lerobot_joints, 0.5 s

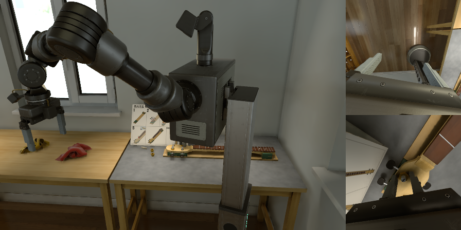R joints 52 66 -101 108 -48 -28 60, 311 -431 865, 0 0 -100, -89 45 0, 32. L joints -17 133 18 111 -69 35 132, 417 476 1333, 0 0 -100, 0 -100 0, 110. Torso joints 926. Base. Camera -228 969 1692, 37 -85 -38, -92 -39 -2
{"right_j1.pos": 51.8, "right_j2.pos": 65.8, "right_j3.pos": -101.3, "right_j4.pos": 108.2, "right_j5.pos": -47.9, "right_j6.pos": -27.6, "right_j7.pos": 60.1, "right_grip.pos": 29, "left_j1.pos": -17.4, "left_j2.pos": 132.6, "left_j3.pos": 18.5, "left_j4.pos": 111.3, "left_j5.pos": -69.0, "left_j6.pos": 35.4, "left_j7.pos": 131.8, "left_grip.pos": 100, "t1.pos": 926.1, "forward.pos": 0.0, "left.pos": 0.0, "turn_left.pos": 0.0}

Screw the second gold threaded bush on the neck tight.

{"right_j1.pos": 56.0, "right_j2.pos": 65.5, "right_j3.pos": -106.8, "right_j4.pos": 108.5, "right_j5.pos": -46.4, "right_j6.pos": -26.6, "right_j7.pos": -0.6, "right_grip.pos": 30, "left_j1.pos": -17.4, "left_j2.pos": 132.7, "left_j3.pos": 18.5, "left_j4.pos": 111.1, "left_j5.pos": -69.1, "left_j6.pos": 35.6, "left_j7.pos": 131.7, "left_grip.pos": 100, "t1.pos": 924.6, "forward.pos": -0.2, "left.pos": -0.1, "turn_left.pos": 0.0}
